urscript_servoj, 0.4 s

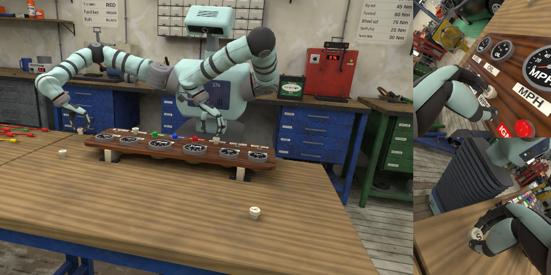R joints 87 114 -102 96 -71 101 21, 323 -495 50, 0 0 -100, -38 93 0, 19, tips 13 24 104, 20 56 105, 5 55 105. L joints 132 29 -99 123 -104 115 -28, 331 55 100, 0 0 -100, -18 -98 0, 36, tips 13 -15 104, 20 -64 106, 6 -63 105. Torso joints 167. Base. Camera 1295 215 390, -94 -17 -30, -20 98 6
servoj([1.5264, 1.9840, -1.7859, 1.6676, -1.2370, 1.7579, 0.3723]) # right
rq_move(195) # right
set_thumb([0.013, 0.024, 0.104]) # right
set_index([0.020, 0.056, 0.105]) # right
set_middle([0.005, 0.055, 0.105]) # right
servoj([2.3073, 0.4985, -1.7228, 2.1382, -1.8094, 2.0057, -0.4973]) # left
rq_move(142) # left
set_thumb([0.013, -0.015, 0.104]) # left
set_index([0.020, -0.064, 0.106]) # left
set_middle([0.006, -0.063, 0.105]) # left
set_torso([0.167])
set_base([0.000, 0.000, 0.0000])

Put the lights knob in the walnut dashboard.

servoj([1.5541, 2.0190, -1.7325, 1.7305, -1.2636, 1.7984, 0.4355]) # right
rq_move(242) # right
set_thumb([0.014, 0.038, 0.100]) # right
set_index([0.019, 0.048, 0.103]) # right
set_middle([0.005, 0.048, 0.102]) # right
servoj([2.3314, 0.5427, -1.7470, 2.1305, -1.8155, 2.0074, -0.5664]) # left
rq_move(123) # left
set_thumb([0.013, -0.012, 0.104]) # left
set_index([0.020, -0.067, 0.106]) # left
set_middle([0.006, -0.066, 0.105]) # left
set_base([0.000, 0.000, -0.0004])
